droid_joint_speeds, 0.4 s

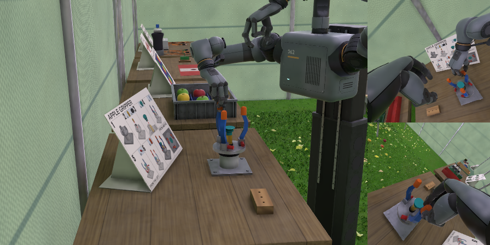R joints 45 67 -32 126 101 -69 -17, 470 -89 1092, -4 6 -100, 17 98 5, 11, tips 17 30 123, 24 58 125, 6 57 124, -14 43 56. L joints 135 80 -92 114 -69 72 -137, 418 49 1322, 0 0 -100, -94 35 -1, 32, tips 17 -22 123, 26 -71 124, 6 -71 124, -13 -40 67. Torso joints 703. Base. Camera 1452 1181 1510, -52 -80 -29, -84 55 -2

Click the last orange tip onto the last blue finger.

[0.02, -0.05, -0.10, -0.02, -0.10, -0.01, 0.02, 1.00, 0.000, 0.000, 0.000, 0.000, 0.000, 0.000, 0.000, 0.000, 0.000, 0.000, 0.000, 0.000, -0.01, 0.00, 0.00, -0.01, 0.00, 0.00, -0.01, 0.66, 0.000, 0.000, 0.000, 0.000, 0.000, 0.000, 0.000, 0.000, 0.000, 0.000, 0.000, 0.000, 0.000, 0.000, 0.000, 0.000]
